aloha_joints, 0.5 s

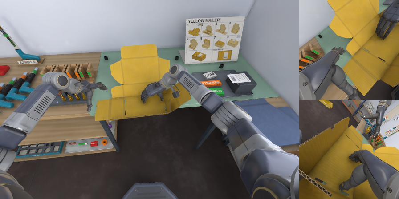R joints 12 60 -62 38 88 -69 -86, 597 -41 776, 11 3 -99, -10 100 2, 91, tips 15 -8 124, 21 99 125, 4 97 125, -12 99 122, -28 99 105. L joints 54 60 -76 74 70 -64 2, 564 249 832, -18 -20 -96, -95 28 12, 96, tips 15 36 107, 21 -130 107, 4 -130 108, -13 -131 104, -30 -122 87. Torso joints 544. Base. Camera 104 -2 1400, 62 -3 -78, -4 -100 0
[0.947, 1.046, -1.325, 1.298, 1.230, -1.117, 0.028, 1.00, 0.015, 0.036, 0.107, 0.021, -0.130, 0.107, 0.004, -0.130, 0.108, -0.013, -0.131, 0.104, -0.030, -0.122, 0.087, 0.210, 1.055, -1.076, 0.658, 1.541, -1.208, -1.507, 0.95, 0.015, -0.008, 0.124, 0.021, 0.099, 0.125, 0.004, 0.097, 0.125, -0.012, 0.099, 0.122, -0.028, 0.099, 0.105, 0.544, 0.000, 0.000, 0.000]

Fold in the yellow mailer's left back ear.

[0.686, 1.049, -1.286, 0.920, 1.291, -0.965, -0.110, 1.00, 0.014, 0.036, 0.107, 0.021, -0.129, 0.107, 0.004, -0.129, 0.109, -0.013, -0.130, 0.105, -0.031, -0.125, 0.084, 0.199, 1.042, -1.071, 0.620, 1.548, -1.200, -1.544, 0.79, 0.015, -0.004, 0.125, 0.021, 0.098, 0.126, 0.004, 0.097, 0.125, -0.013, 0.099, 0.122, -0.028, 0.099, 0.106, 0.543, 0.000, 0.000, 0.000]
